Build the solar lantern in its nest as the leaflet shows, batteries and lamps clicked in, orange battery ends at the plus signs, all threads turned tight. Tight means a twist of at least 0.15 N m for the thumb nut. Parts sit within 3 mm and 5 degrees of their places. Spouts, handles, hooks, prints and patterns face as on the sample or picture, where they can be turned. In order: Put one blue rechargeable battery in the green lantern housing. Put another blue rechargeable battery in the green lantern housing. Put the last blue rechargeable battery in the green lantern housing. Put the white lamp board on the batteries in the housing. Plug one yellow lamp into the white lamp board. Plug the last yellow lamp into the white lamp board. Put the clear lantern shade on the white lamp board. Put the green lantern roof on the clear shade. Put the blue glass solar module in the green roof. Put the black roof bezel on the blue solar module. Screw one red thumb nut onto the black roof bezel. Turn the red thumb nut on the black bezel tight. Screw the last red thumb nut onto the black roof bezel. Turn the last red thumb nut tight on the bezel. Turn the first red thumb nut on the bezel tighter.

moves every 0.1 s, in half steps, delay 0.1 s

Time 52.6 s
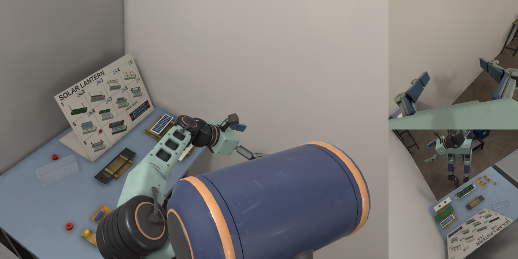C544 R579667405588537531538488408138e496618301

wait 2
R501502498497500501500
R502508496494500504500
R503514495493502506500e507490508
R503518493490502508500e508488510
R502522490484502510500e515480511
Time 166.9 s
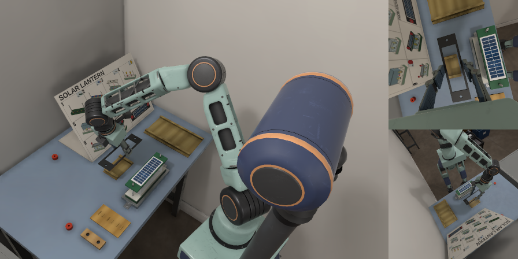C544 R469718430518593533587501450054e531607406

R582472455e562446459
R585488451e558454457
R587500450e553456451
R585504451e547460445
R575508459
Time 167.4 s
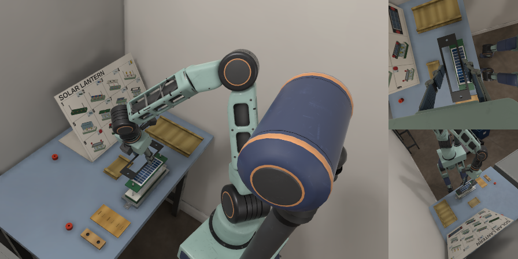C544 R490714418518593533587501450054e544596395

R562512467
R542514476
R522512487
R509510495
R503506498
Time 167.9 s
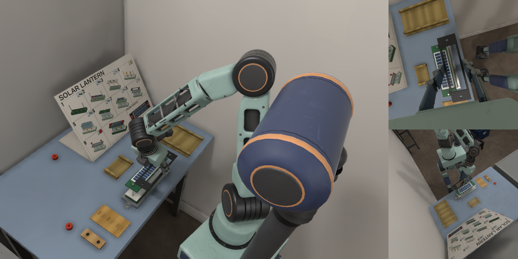C544 R502717411519593532586500450054e551590385

hold
R500500500
hold
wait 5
R490502506
R479504512500502500500
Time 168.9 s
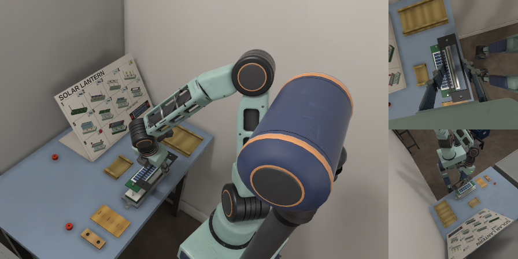C544 R502718411519593532586500450054e550590386

R467508519
R460510523
R466514522
R476516514
R488514507
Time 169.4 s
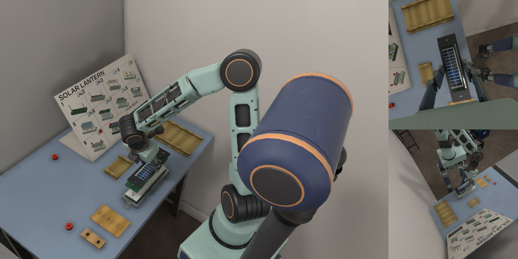C544 R494720416520593532586499449054e545595395

R497514502503500501500
R500514500
R500514500501500502500
R500512500
R500512500
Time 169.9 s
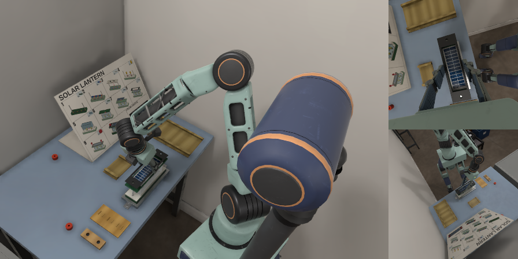C544 R493724417519592533586501449054e541598398

R500512500
R500512500
R500512500
R499510498
hold
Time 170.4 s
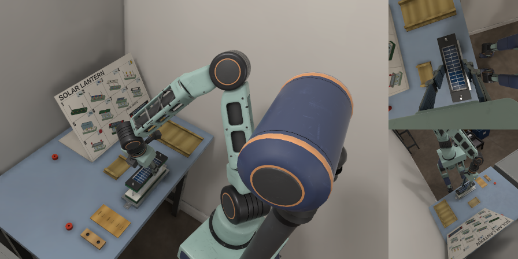C544 R493727417519593533586501449054e540599399

R500504500
hold
hold
R500504500500500500510
Re501504509
hold
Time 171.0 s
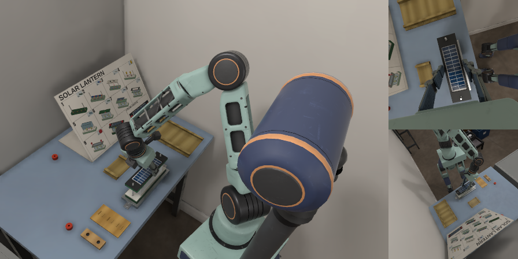C544 R493728417519593533586500449061e539599399

hold
R500494500
R500484500
R496472500499504503500
R488464500500508507500
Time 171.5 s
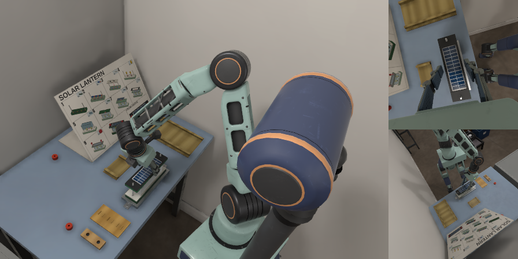C544 R493726417519593533586501449064e540599400

R477464497499512514500
R467470496497518523500
R463480496497520527500
R459486496495522528500
R458492495493524527500
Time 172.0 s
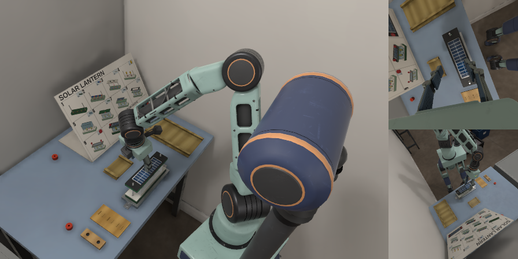C544 R485718416506595529576514437064e546594393

R459496496493524527500
R459498496493522527500
R460500495493522527500
R460500495490522527500
R459500496488522528500
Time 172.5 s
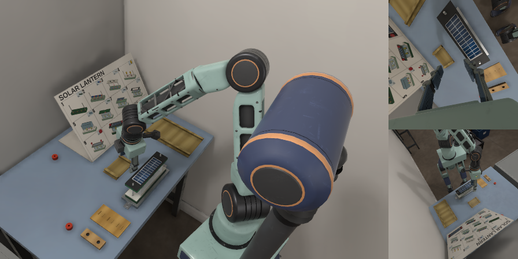C544 R474717415488597523555526420064e548593391

R459500496489522525500
R458500495490520522500
R465500495492516518500
R477500497494510513500
R487500498495506507500
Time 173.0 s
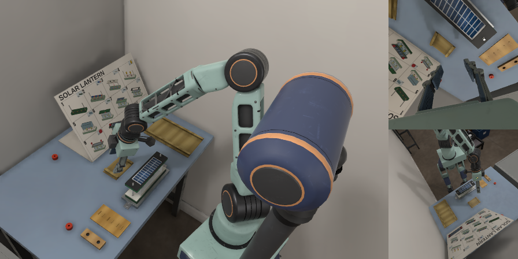C544 R463717414472594518534527410064e548593392

R493500500
hold
hold
hold
B504501500
B516505500
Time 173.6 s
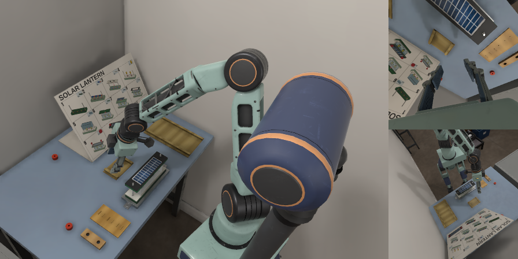C544 R462717413470594517532526409064e548593393

B530509500
B538511500
B534510500
B520506500
hold
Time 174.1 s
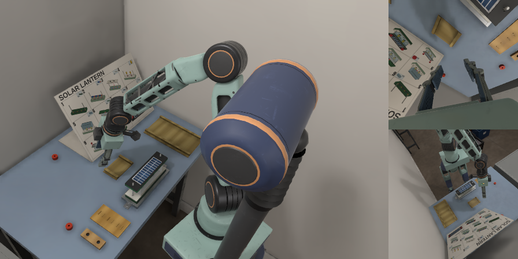C544 R448718420470594516532526409064e535593399

hold
hold
R500500500
hold
hold
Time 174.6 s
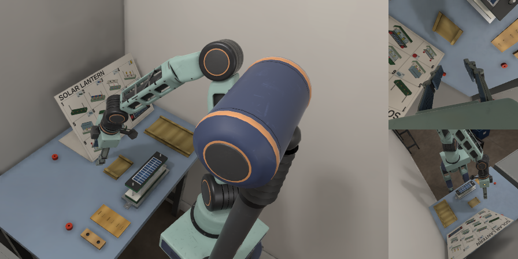C544 R448717421470594517532526409064e533593400

hold
R490500503499502498474
R477500509496506498500
R454500517492514498500
R436500525489522497500
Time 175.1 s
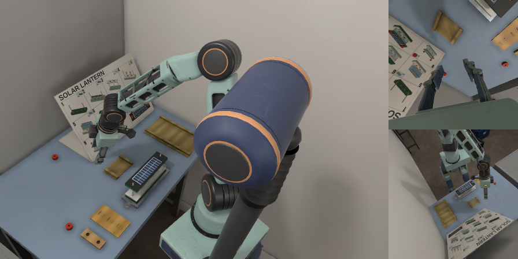C544 R444717422472595516529524407049e530596404

R422502529487528494500
R414500531486532492500
R417500532486534492500
R420502530488534491500
R420506530489534493500
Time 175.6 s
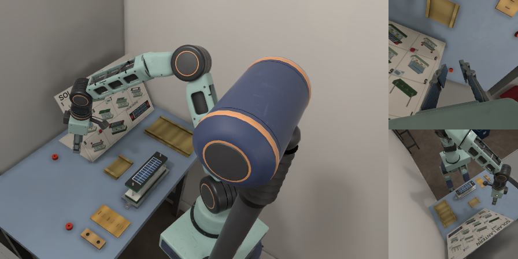C544 R423717430483598509503510401038e510611414

R420514530491534492500e419578517
R423524531491534492500
R427538529491534492500
R437554523493534492500
R451568519495530491500
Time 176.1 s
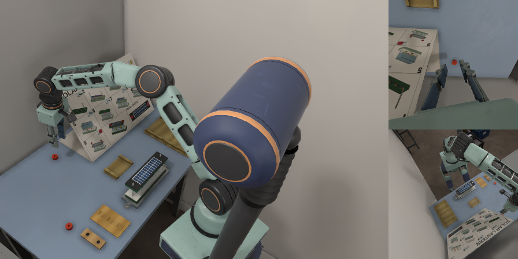C544 R404723437493600503475501403038e492631416

R469568514496526493500
R486556508498518497500
R496534505502510499500
R497520502
R497510502
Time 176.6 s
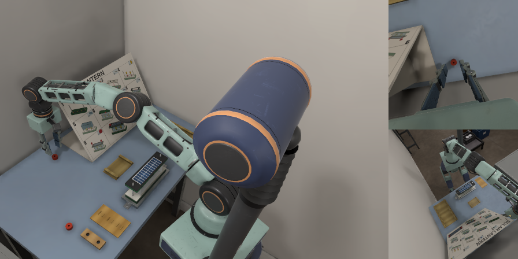C544 R397739440501600500455500411038e478652413

R499506503
hold
hold
R500498500
hold
hold
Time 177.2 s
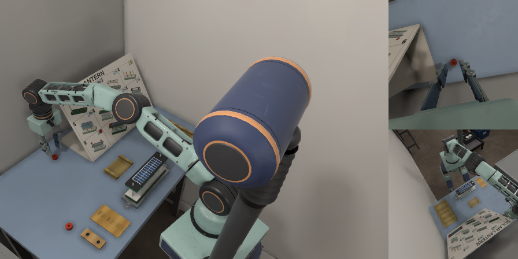C544 R397740440500600500455500411038e478652413

hold
R498514501
R497528502
R494542501
R496546500
R497540499
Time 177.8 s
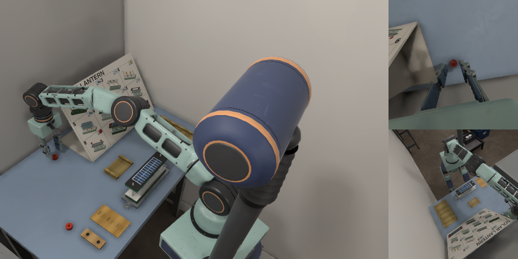C544 R396747440500600500455500411038e477658412

R500524500
R500510500
hold
hold
hold
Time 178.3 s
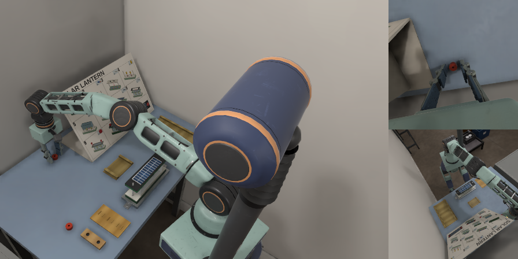C544 R396751440500600500455500411038e476659412

R501500502500500500462
hold
R500500500
hold
hold
hold
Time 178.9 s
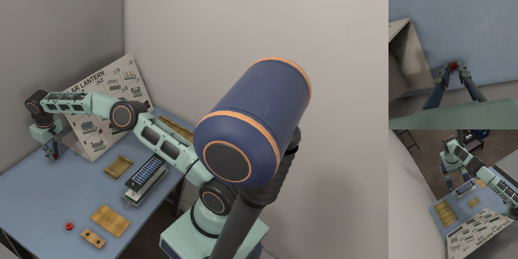C544 R396751440500600500455500411022e476659412

hold
hold
hold
hold
R500494500
R500482500
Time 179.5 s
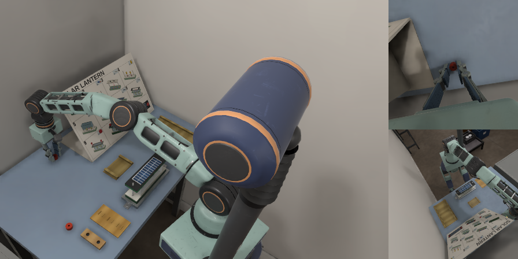C544 R396751440500600500455500411021e476659412

R500468500500496500500
R500454500500492500500
R503438498500482500500
R505422497497470499500
R509406495497460499500
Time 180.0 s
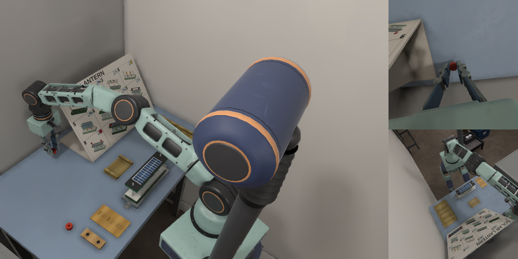C544 R396739440500600500465500406021e478653412

R513402490499456498500e525450504
R524404481500452500500
R534408475500450500500
R552426465499448498500
R567454452499446498500
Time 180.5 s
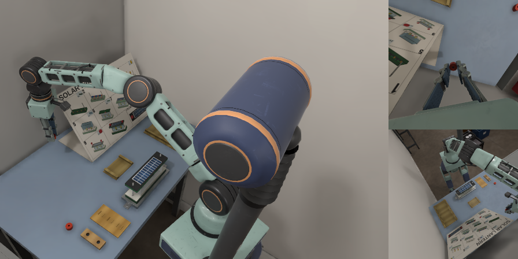C544 R403714435499600500508500400021e486636414

R583480452499444498500
R595492461499444498500
R601498474498444497500e586446517
R602500485496442498500
R604502495497440499500
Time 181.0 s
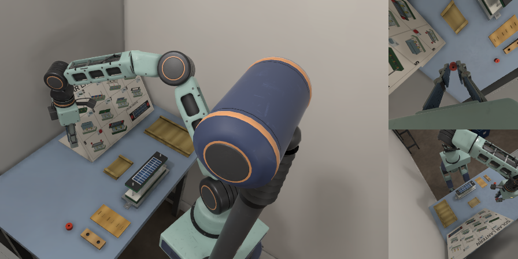C544 R427709425500600501557501418021e508615417

R605500502499442498500
R605500506499442498500
R601500511498444497500
R603500514499442498500e589482506
R601500515499444498500
